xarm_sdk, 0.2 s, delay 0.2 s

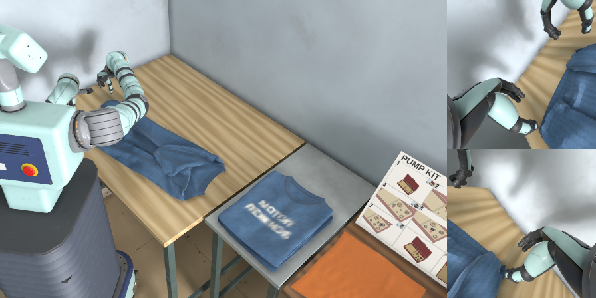R 627 -14 97, 0 0 -100, 54 84 0, 48, tips 13 9 105, 18 70 105, 3 70 105. L 465 80 97, -1 0 -100, -74 -67 0, 48, tips 12 -9 104, 18 -69 105, 4 -70 105. Base. Camera -789 -654 1174, 72 5 -69, 12 -99 5
right.set_servo_cartesian([627.3, -14.0, 97.1, 179.9, 0.0, 147.4])
right.set_gripper_position(508)
right.move_thumb(12.7, 8.9, 104.7)
right.move_index(17.7, 69.6, 105.3)
right.move_middle(3.3, 69.7, 105.4)
left.set_servo_cartesian([465.3, 79.8, 97.0, 179.8, 0.3, -48.1])
left.set_gripper_position(504)
left.move_thumb(12.2, -9.0, 104.0)
left.move_index(17.7, -69.3, 105.2)
left.move_middle(3.6, -69.5, 105.0)
base.move(0.0, 0.0, 0.0)

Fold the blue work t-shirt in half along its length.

right.set_servo_cartesian([625.8, -12.2, 68.0, 181.1, 0.3, 147.4])
right.move_thumb(12.9, 8.9, 104.7)
right.move_index(17.7, 69.7, 105.3)
left.set_servo_cartesian([466.1, 79.5, 67.0, 179.2, 0.3, -48.1])
left.set_gripper_position(505)
left.move_thumb(12.2, -8.9, 104.0)
left.move_index(17.7, -69.5, 105.2)
left.move_middle(3.6, -69.6, 105.0)
